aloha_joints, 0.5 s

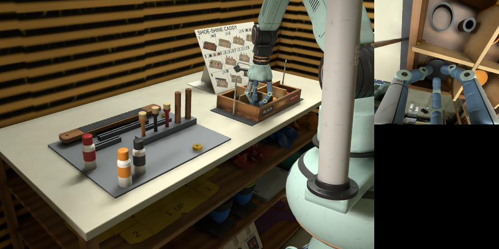R joints 33 34 105 8 34 64, 393 -273 58, 0 0 -100, -23 -97 0, 20, tips 0 -18 146, 16 9 147, -15 9 147. Torso joints 271. Base. Camera -281 782 527, 64 -64 -43, -70 -71 2
[0.579, 0.597, 1.829, 0.132, 0.599, 1.114, 0.14, 0.000, -0.018, 0.146, 0.016, 0.009, 0.147, -0.015, 0.009, 0.147, 0.271, 0.000, 0.000, 0.000]

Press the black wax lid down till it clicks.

[0.573, 0.625, 1.818, 0.118, 0.586, 1.131, 0.14, 0.000, -0.018, 0.146, 0.016, 0.009, 0.146, -0.015, 0.009, 0.146, 0.271, 0.000, 0.000, 0.001]
